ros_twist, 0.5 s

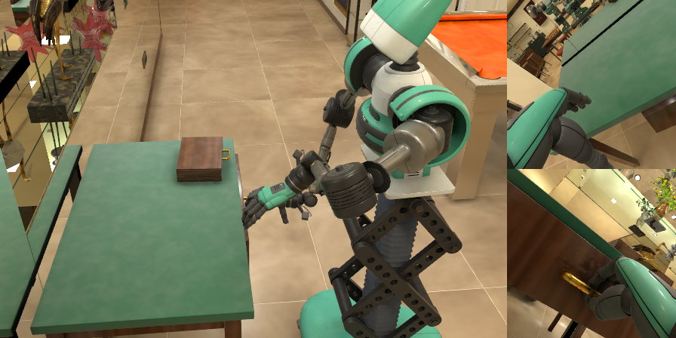R 411 -250 688, 83 1 -56, 56 0 83, 0, tips 15 45 122, 21 53 122, 4 52 122, -12 51 120, -27 58 109. L 392 88 902, 13 1 -99, -99 -8 -13, 96, tips 15 12 123, 21 -105 124, 4 -106 126, -13 -106 121, -28 -104 102. Base. Camera 531 1254 1806, -8 -84 -53, -100 9 0

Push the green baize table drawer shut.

right_twist: {linear: {x: 0.003, y: 0.001, z: -0.006}, angular: {x: 0.00, y: 0.00, z: 0.00}}
right_gripper: {position: 0.000}
right_thumb: {thumb_x: 0.000, thumb_y: 0.000, thumb_z: 0.000}
right_index: {index_x: 0.000, index_y: 0.000, index_z: 0.000}
right_middle: {middle_x: 0.000, middle_y: 0.000, middle_z: 0.000}
right_ring: {ring_x: 0.000, ring_y: 0.002, ring_z: 0.003}
right_little: {little_x: 0.000, little_y: 0.000, little_z: 0.000}
left_twist: {linear: {x: 0.000, y: 0.000, z: 0.000}, angular: {x: 0.00, y: 0.00, z: 0.00}}
left_gripper: {position: 0.096}
left_thumb: {thumb_x: 0.000, thumb_y: 0.000, thumb_z: 0.000}
left_index: {index_x: 0.000, index_y: 0.000, index_z: 0.000}
left_middle: {middle_x: 0.000, middle_y: 0.000, middle_z: 0.000}
left_ring: {ring_x: 0.000, ring_y: 0.000, ring_z: 0.000}
left_little: {little_x: 0.000, little_y: 0.000, little_z: 0.000}
cmd_vel: {linear: {x: 0.000, y: 0.000}, angular: {z: 0.000}}
